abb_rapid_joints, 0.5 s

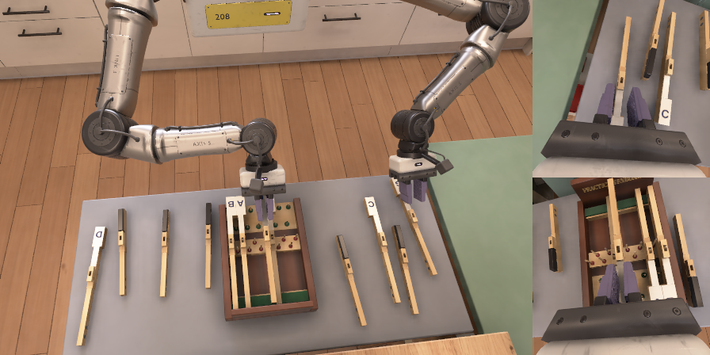R joints 62 20 -78 108 19 -93 -101, 554 -14 99, 73 -1 -69, -1 -100 0, 11. L joints 77 68 -104 118 22 -52 -97, 533 356 57, 73 5 -68, 7 -100 0, 23. Torso joints 280. Camera 867 -72 871, -46 8 -88, 12 99 3
T_ROB_R: MoveAbsJ [62.4,19.5,-78.0,108.1,19.5,-92.5,-100.6], vmax, fine, tool0;
T_ROB_R: g_MoveTo 11.3;
T_ROB_L: MoveAbsJ [77.3,68.4,-103.8,117.9,22.2,-52.3,-96.9], vmax, fine, tool0;
T_ROB_L: g_MoveTo 23.3;
Set_torso [280.4];

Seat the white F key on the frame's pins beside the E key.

T_ROB_R: MoveAbsJ [61.4,19.6,-78.8,107.4,18.2,-91.3,-100.1], vmax, fine, tool0;
T_ROB_R: g_MoveTo 0.3;
T_ROB_L: MoveAbsJ [75.9,67.4,-103.8,116.6,20.6,-52.1,-95.3], vmax, fine, tool0;
